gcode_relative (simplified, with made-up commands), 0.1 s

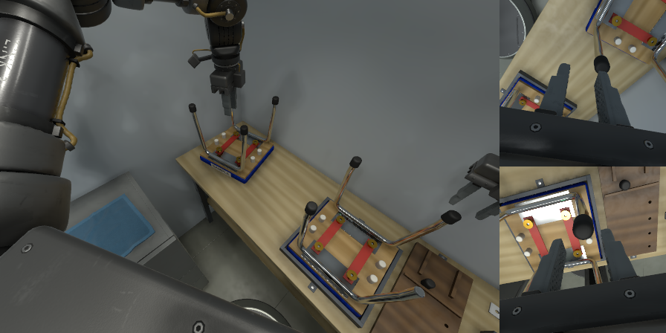R 494 -372 353, 1 0 -100, -47 -88 -1, 40. L 600 250 410, 0 -1 -100, 100 -2 0, 29. Base. Camera 123 25 754, 61 21 -76, 32 -95 0

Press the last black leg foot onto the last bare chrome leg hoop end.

T1 G91 G1 X0.1 Y0.1 Z0.4
